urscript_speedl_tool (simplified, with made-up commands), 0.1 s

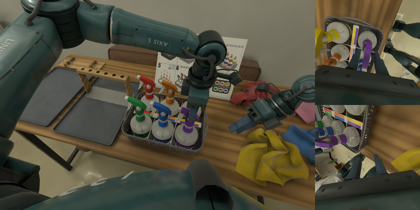R 261 419 270, -58 81 -4, 78 58 24, 34. L 111 365 299, 1 100 -1, -25 0 -97, 36. Base. Head 15 48. Camera 1377, 0 74 67, 100 0 0

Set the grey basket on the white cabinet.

right: speedl(in_tool([0.080, -0.012, 0.083, 0.15, 1.04, 1.12]), a=5)
right: rq_move(175)
left: speedl(in_tool([-0.075, -0.013, -0.126, -0.09, 0.02, -0.20]), a=5)
left: rq_move(171)
set_base([0.000, 0.000, 0.00])
set_head([0.00, 0.00])
